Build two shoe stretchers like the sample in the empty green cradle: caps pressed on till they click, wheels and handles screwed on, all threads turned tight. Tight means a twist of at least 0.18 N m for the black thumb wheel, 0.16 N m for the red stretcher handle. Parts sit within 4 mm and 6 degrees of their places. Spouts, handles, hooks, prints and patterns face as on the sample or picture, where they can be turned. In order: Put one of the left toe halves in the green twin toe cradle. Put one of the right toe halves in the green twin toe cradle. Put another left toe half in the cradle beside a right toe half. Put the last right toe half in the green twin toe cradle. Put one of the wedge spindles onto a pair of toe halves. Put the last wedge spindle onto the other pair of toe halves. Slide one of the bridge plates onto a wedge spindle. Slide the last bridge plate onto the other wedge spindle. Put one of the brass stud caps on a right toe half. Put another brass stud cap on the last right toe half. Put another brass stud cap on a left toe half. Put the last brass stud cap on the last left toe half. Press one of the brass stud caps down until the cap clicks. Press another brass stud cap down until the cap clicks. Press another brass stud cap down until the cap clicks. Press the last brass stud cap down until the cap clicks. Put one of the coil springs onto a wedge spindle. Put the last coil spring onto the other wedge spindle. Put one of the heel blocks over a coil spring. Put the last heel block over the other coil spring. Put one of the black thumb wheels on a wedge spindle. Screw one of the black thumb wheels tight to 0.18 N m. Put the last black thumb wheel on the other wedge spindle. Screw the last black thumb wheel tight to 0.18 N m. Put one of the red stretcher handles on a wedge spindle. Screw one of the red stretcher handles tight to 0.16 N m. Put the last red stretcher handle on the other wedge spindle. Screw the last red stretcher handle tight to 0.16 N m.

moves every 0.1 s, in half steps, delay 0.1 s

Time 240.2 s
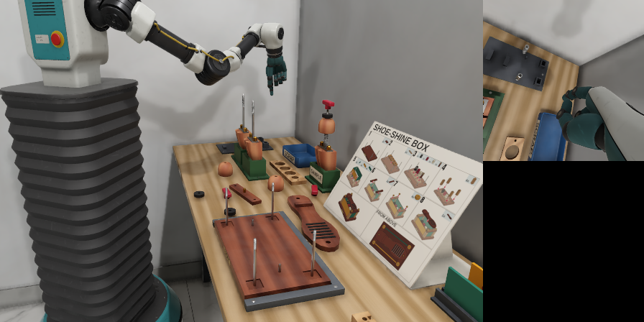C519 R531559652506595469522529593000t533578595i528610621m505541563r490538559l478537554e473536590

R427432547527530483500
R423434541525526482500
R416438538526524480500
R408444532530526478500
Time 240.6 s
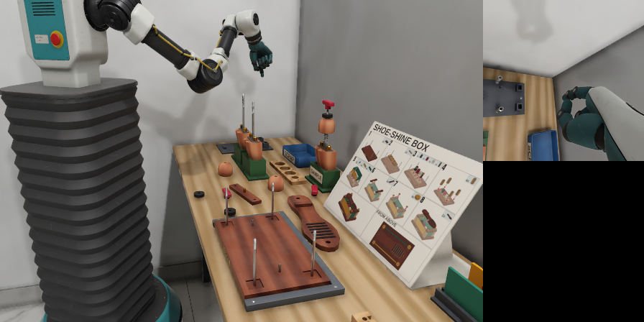C519 R516545662514598486545506589000t533578595i528610621m505541563r490538559l478537554e464545594

R403452519533530478500
R399462504533536481500
R409490473533544488500
R425522443531550497500
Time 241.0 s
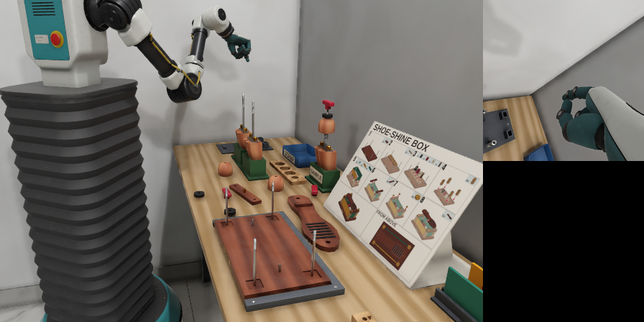C519 R496536666528596506564477573000t533578595i528610621m505541563r490538559l478537554e439557601

R453548421522550505500
R481560415514544511500
R498566416509538515500
R503568416505538517500
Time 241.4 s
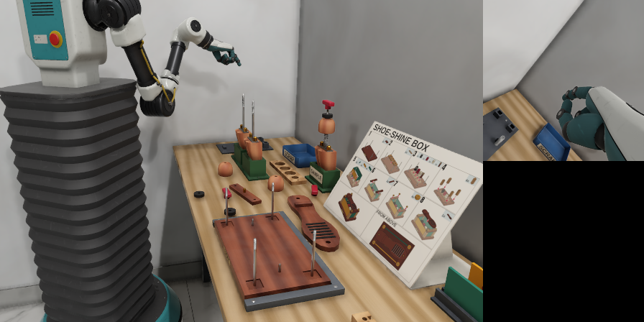C519 R487544652528595512584470546000t533578595i528610621m505541563r490538559l478537554e427565590

R505568417502536517500
R507566418501536518500
R511566419501534518500
R516566423498532519500
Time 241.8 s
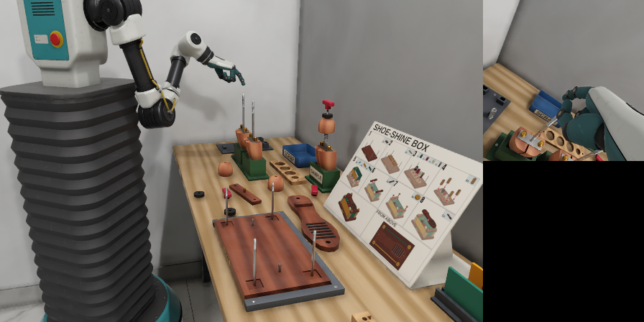C519 R489562631516598509597482517000t533578595i528610621m505541563r490538559l478537554e434568563

R518566423495532519500
R520566424495532519500
R520566424498532519500
R520564424498532519500
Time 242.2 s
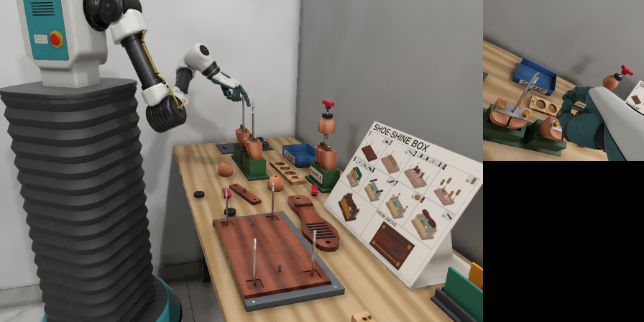C519 R493575617506600504600494497000t533578595i528610621m505541563r490538559l478537554e445563545

R515554433498528516500
R512544446497522513500
R507532462498516509500
R505528468497514507500i494505499
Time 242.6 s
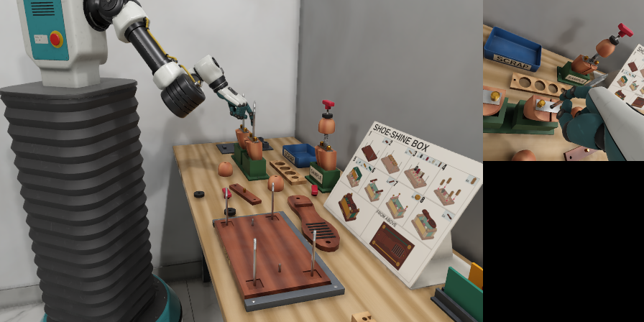C519 R496587603495600504598506479000t533578595i537602623m505541563r490538559l478537554e463541525

R507520475i490508498
R507514478496512505500i487509498
Ri494506498
Ri499502499
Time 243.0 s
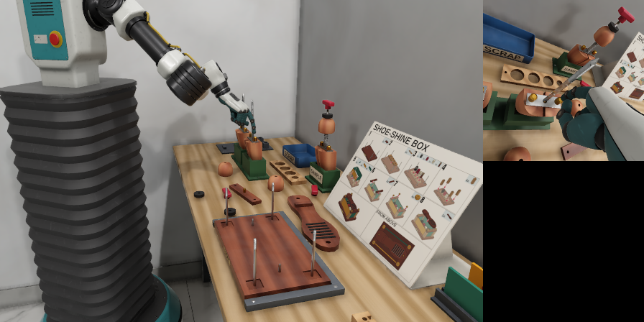C519 R498591598492600503596508473000t533578595i528609622m505541563r490538559l478537554e465538523

Ri501500500
hold
R498500509
R500508513500498500500
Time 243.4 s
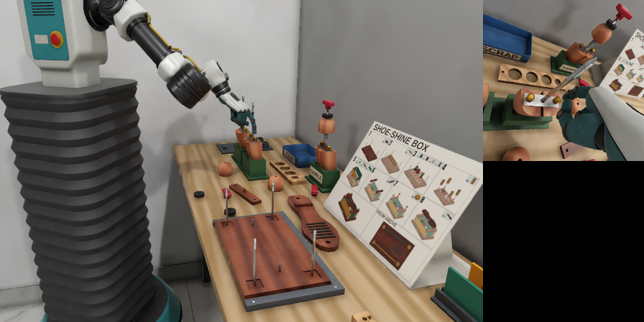C519 R497590599492600503596508473000t533578595i528610621m505541563r490538559l478537554e464540524

R497516513
R497520510
R496520505
R498520503
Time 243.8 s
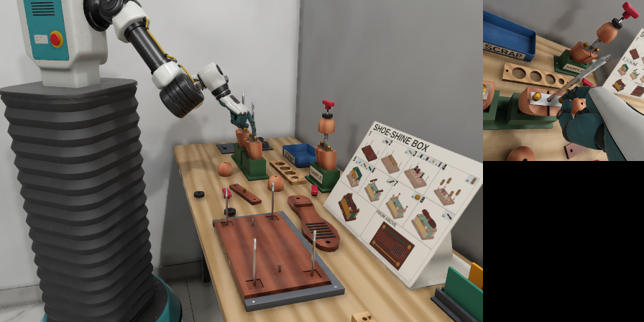C519 R497594600492600503596508473000t533578595i529610621m505541563r490538559l478537554e457549527

R496524502499500502500
R497528500
R500528500i501496502
hold
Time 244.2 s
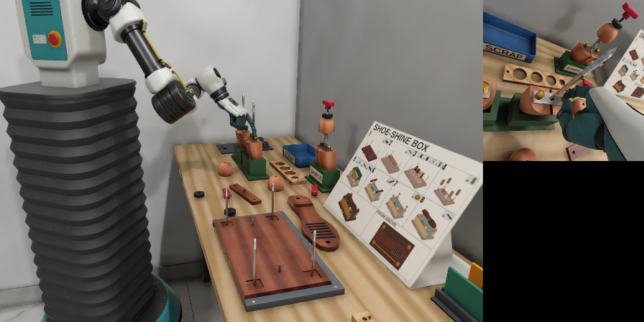C519 R496595601496600503596504474000t533578595i528614619m505541563r490538559l478537554e452552528

R500524500
Ri497493503
Ri497495502
Ri496495502
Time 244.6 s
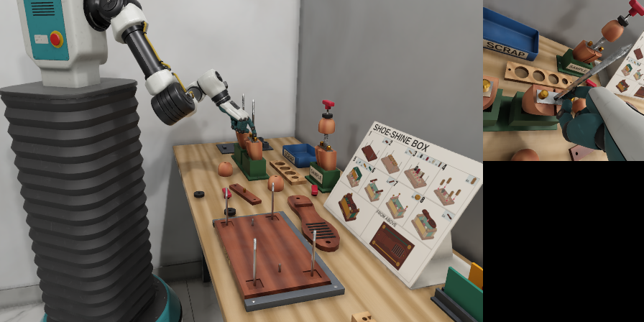C519 R497598601494600502596506474000t533578595i532611621m505541563r490538559l478537554e452553529

hold
R497506498
R497510498i495494502
R495516496i495494502
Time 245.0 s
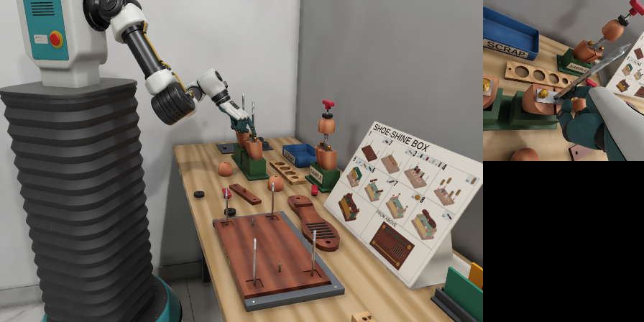C519 R497598601494600503596507474000t533578595i532611621m505541563r490538559l478537554e452553529

R495520496i494494502
R495524496
R497528495i494493502
R497530495i494492503
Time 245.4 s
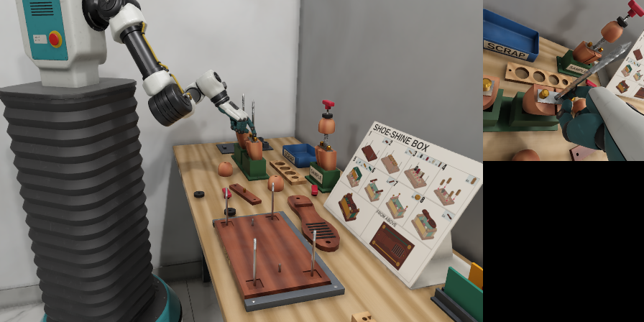C519 R497598601496600503597504475000t533578595i530612620m505541563r490538559l478537554e450554529

hold
Ri494492503
Ri494491503
hold
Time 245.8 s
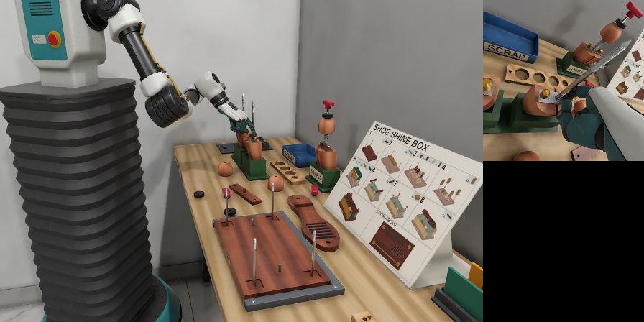C519 R497599602498600503597502475000t533578595i529612620m505541563r490538559l478537554e449555529

hold
Ri495491504
Ri495490504
hold
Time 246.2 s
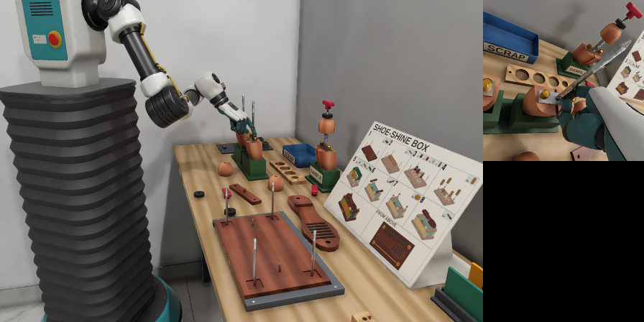C519 R497599602498600503597502475000t533578595i529612620m505541563r490538559l478537554e449555529

Ri495488504
hold
hold
Ri494487504
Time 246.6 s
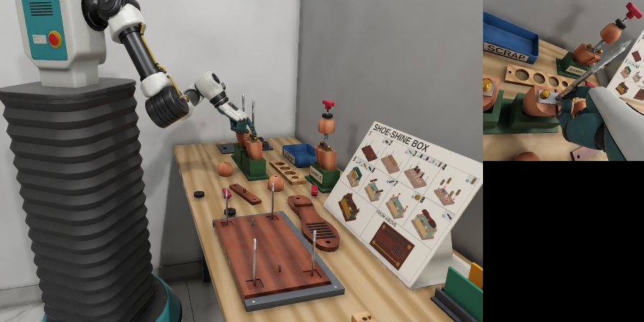C519 R497599602499600503597502475000t533578595i529612621m505541563r490538559l478537554e449555529

hold
R495522493i494486504
R495516493
R495502493
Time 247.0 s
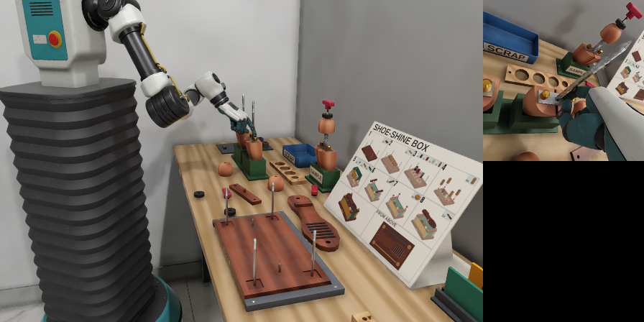C519 R498599602498600503597503475000t533578595i529611621m505541563r490538559l478537554e449555529

R493486492i495486504
R492470494i495488504
R493458497i495492502
R493460502i501505499
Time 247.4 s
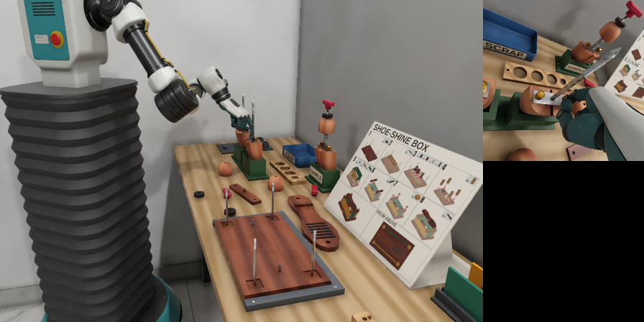C519 R497593600493600502596508474000t533578595i524597625m505541563r490538559l478537554e457548527

R495472503i504509498
R498484503i504510497
Ri503507497
R499498504
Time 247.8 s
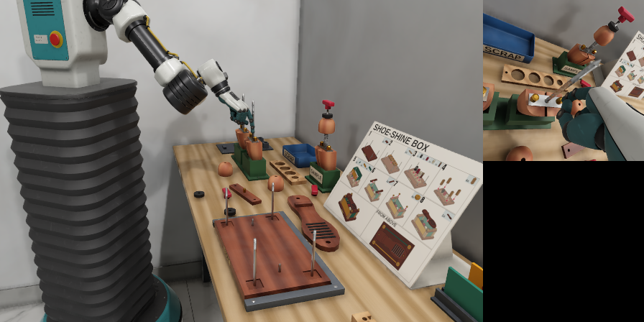C519 R497590600492600502596508473000t533578595i528607623m505541563r490538559l478537554e462544526

hold
hold
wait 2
R501500506
hold
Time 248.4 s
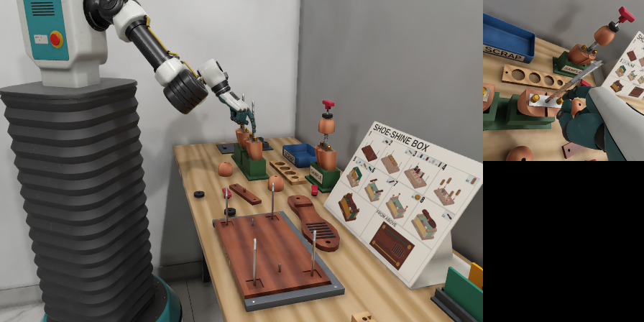C519 R497590600492600502596509473000t533578595i529609621m505541563r490538559l478537554e462544526

R499498504
R498498503
hold
hold
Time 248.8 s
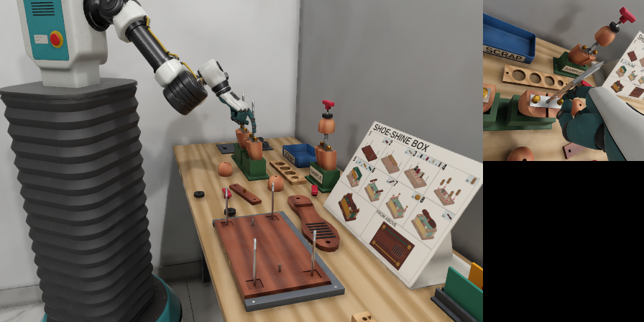C519 R497590601492600502596509473000t533578595i529609621m505541563r490538559l478537554e461545527

R500498497
R501500493
hold
hold
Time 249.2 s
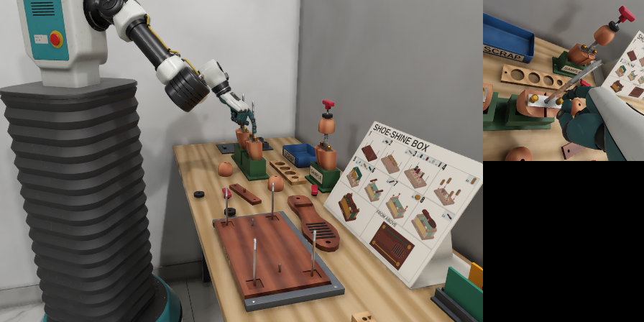C519 R497590599492600502596509473000t533578595i529609621m505541563r490538559l478537554e464541525

hold
R499506502
R500514500
R500520500
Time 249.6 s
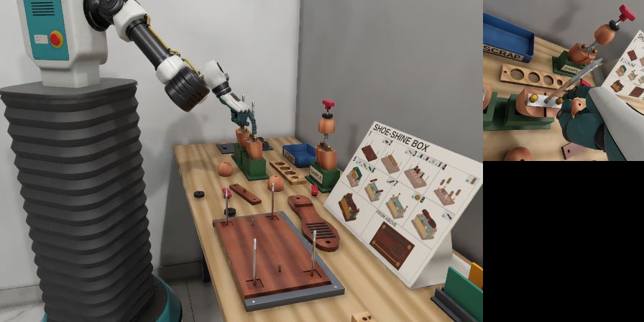C519 R497591599492600502596509473000t533578595i529609621m505541563r490538559l478537554e463542525

R500520503
R498520503
R496522502i500499501
R498526503
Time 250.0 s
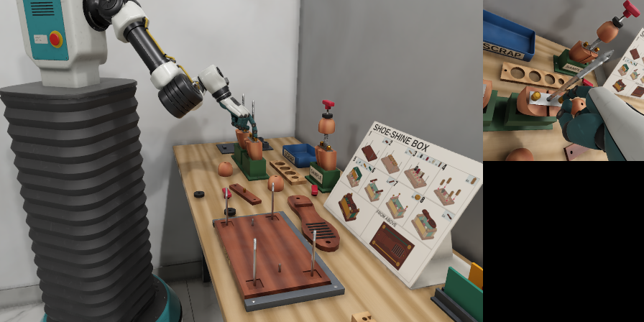C519 R497595599494600503596507473000t533578595i529612620m505541563r490538559l478537554e457548526

R499530502
hold
Ri501496502
Ri501495502
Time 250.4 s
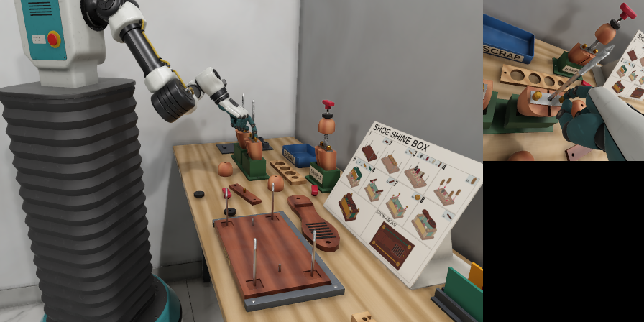C519 R498595600497600503596503474000t533578595i528613620m505541563r490538559l478537554e454551527

hold
Ri502495503
R498518499
R497508500i502495503
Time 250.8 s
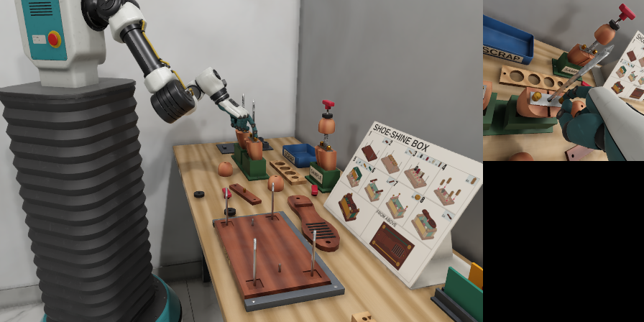C519 R498595599498600503596503473000t533578595i529611621m505541563r490538559l478537554e454550527

R499492502
R499478502i501497501
R498472503i500497501
R493474505i500500499
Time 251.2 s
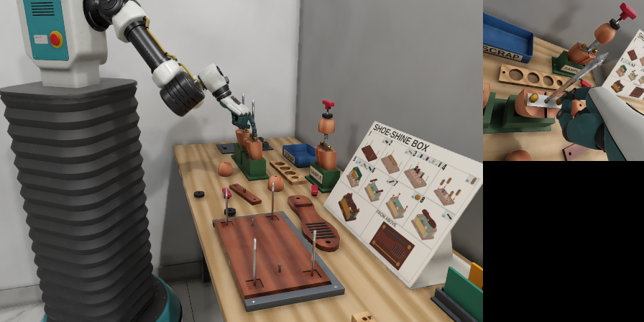C519 R498592599493600502596508473000t533578595i530607623m505541563r490538559l478537554e462542525

R492484504i499502499
Ri499503498
hold
R499498504
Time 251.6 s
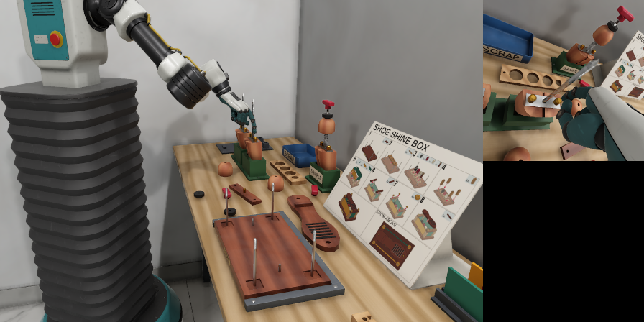C519 R497590599492600502596508473000t533578595i529609622m505541563r490538559l478537554e465540524

R499498504
R491498505500498500500
R481500508502494501500
R464502512503488500500
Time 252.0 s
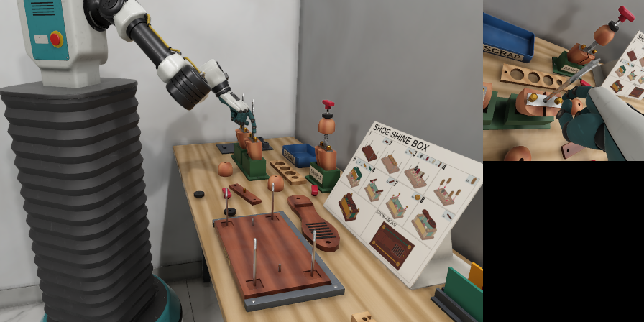C519 R496590600491600503596509475000t533578595i529609621m505541563r490538559l478537554e463541524

R452502518502480501500
R452498541501468506500
R463494565498456509500
R485492583497454507500
